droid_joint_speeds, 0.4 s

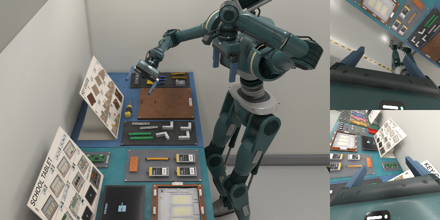R joints 54 48 -64 113 43 -29 -8, 546 -62 277, 66 67 -34, 73 -45 52, 110. L joints 159 61 -126 93 -58 115 -151, 360 379 521, 0 0 -100, 0 -100 0, 110. Torso joints 472. Base. Camera 960 1428 1109, -29 -80 -53, -94 34 0

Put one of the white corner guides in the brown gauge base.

[0.22, -0.47, -0.39, -0.19, 0.30, -0.60, 1.37, 0.00, 0.00, 0.00, 0.00, 0.01, 0.00, 0.00, 0.00, 0.00, 0.002, 0.000, 0.000, 0.000]
